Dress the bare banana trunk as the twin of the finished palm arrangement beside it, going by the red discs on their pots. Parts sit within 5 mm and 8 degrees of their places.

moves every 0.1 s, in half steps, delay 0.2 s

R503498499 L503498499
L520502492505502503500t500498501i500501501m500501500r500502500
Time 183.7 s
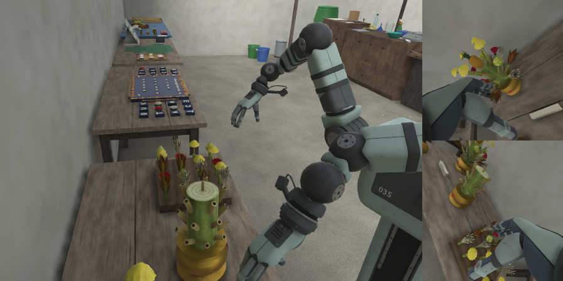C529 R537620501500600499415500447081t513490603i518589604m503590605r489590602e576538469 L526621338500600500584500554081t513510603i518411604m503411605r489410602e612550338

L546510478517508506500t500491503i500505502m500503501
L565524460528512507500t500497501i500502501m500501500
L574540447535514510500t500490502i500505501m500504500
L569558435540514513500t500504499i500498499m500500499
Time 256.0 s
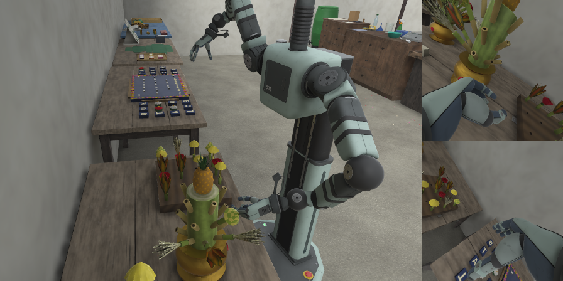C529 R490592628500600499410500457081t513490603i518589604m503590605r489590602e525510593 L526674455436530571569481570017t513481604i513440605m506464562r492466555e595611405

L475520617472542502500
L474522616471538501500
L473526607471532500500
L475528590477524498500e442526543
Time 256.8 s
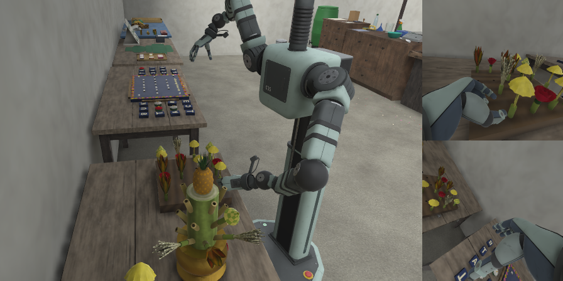C529 R490592629500600499410500457081t513490603i518589604m503590605r489590602e525510593 L516687501475558577595500531017t513481604i513440605m506464562r492466555e569622420

L493516523
L498506510
L501502503
hold
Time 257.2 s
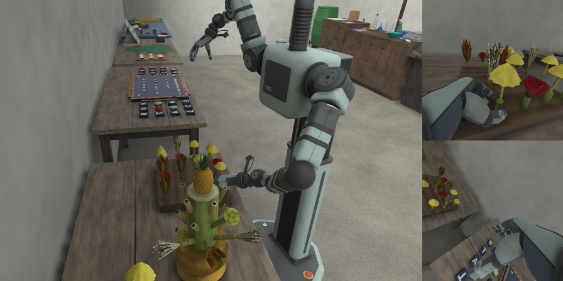C529 R490592629500600499410500457081t513490603i518589604m503590605r489590602e525510593 L514691507475558577595500531017t513481604i513440605m506464562r492466555e566626426

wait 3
L504498497
L504500495
L504500497
hold
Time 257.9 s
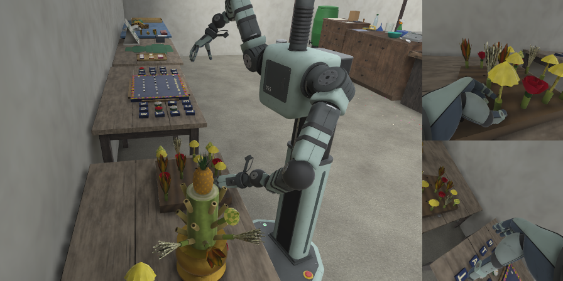C529 R490592629500600499410500457081t513490603i518589604m503590605r489590602e525510593 L514691507475558577595500531017t513481604i513440605m506464562r492466555e567626426

hold
L502498501t500497500i500503500
Li501504499
Lt499500500i500501500
L503498499t500497500i500503500
Lt500496500i500503500
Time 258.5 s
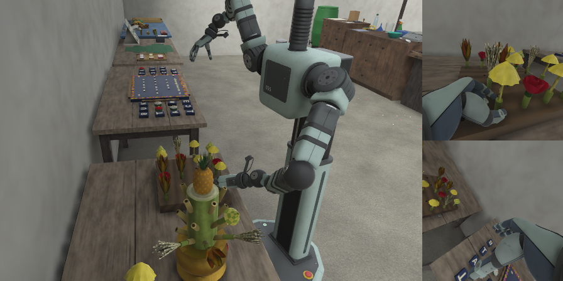C529 R490592629500600499410500457081t513490603i518589604m503590605r489590602e525510593 L515691507475558577595500531013t513478604i513443605m506464562r492466555e567626426

L503498499t500496500i500504500
Lt500496500i500505500
Lt500497500
Lt499497500i500504500
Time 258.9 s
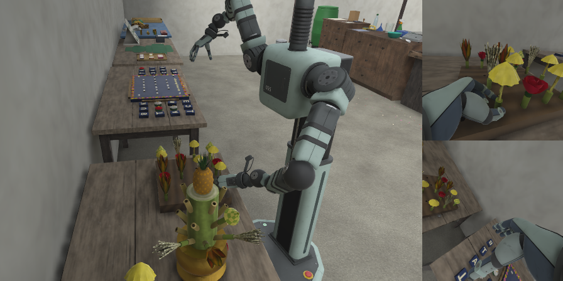C529 R490592629500600499410500457081t513490603i518589604m503590605r489590602e525510593 L515691507475558577595500531008t513475604i513446605m506464562r492466555e567626426

Lt499496500i500505500
Li501505500
Lt501498499i501503499
Lt501493498i501507497m500500498r500500498
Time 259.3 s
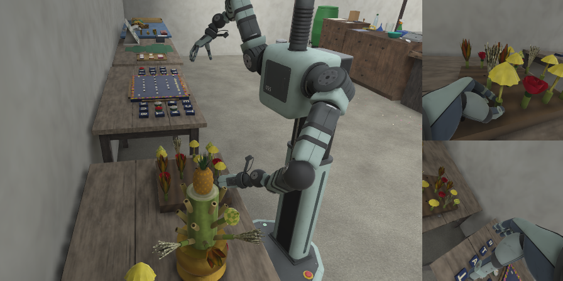C529 R490592629500600499410500457081t513490603i518589604m503590605r489590602e525510593 L515691507475558577595500531004t512473605i513449606m506463562r492466555e567626426

L503496499t501491497i501509496m500500497
L502482501r500500497
L503464499t501490497m500500497
L503446495499500502500m500500497r500500498
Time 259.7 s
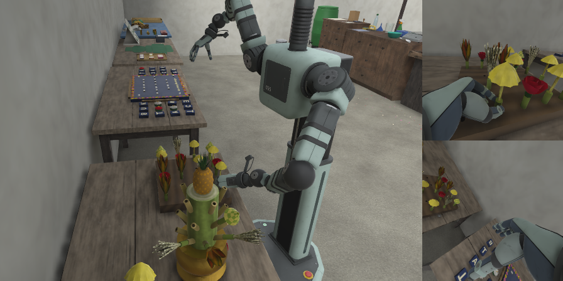C529 R490592629500600499410500457081t513490603i518589604m503590605r489590602e525510593 L515690507475558577595500531003t513472604i513451605m506463560r492466553e566625425

L504434487499502506500r500500498
L506432459499510517500m500500497r500500498e519458451
L510438427496518527500
L514438405494526535500m500500498r500500498
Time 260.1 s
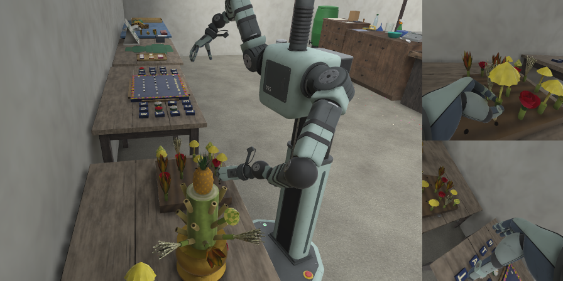C529 R490592629501600499410500457081t513490603i518589604m503590605r489590602e525510593 L515677503474558577596506529002t513471604i513451605m506463557r492466551e568618418

L515436399494534535500m500500498r500500498
L517434399494538531500
L519430400493540523500
L518428402493536514500m500499498r500499499e557402459
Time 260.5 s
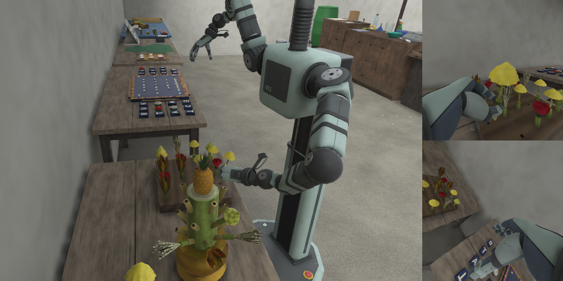C529 R490592628500600499410500457081t513490603i518589604m503590605r489590602e525510593 L518663482478555580595530505001t513471604i513451605m506463554r492466549e576599403

L517424404493530510500
L514422405493522506500
L509420407495516502500
L505418405495508497500t502492498r500499499
